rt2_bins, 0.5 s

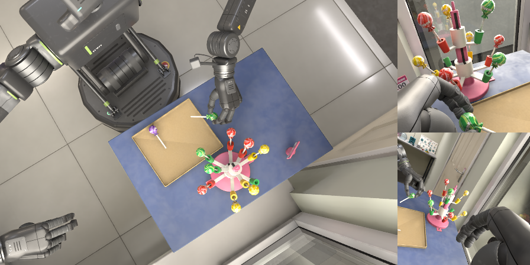R 501 -392 1061, 7 45 -89, 51 75 42, 34, tips 15 22 125, 23 71 126, 6 71 126, -10 40 66, -21 39 59. L 530 90 884, 8 -51 -85, -97 16 -19, 21, tips 15 -28 124, 24 -64 126, 6 -64 125, -10 -42 56, -22 -42 51. Camera 667 -87 1899, -13 10 -99, 67 74 -1

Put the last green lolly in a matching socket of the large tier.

0 128 128 128 128 128 128 163 128 128 128 128 128 128 128 128 128 128 128 128 128 128 128 187 167 171 151 77 88 239 128 127 128 128 129 128 128 128 128 128 128 128 128 128 128
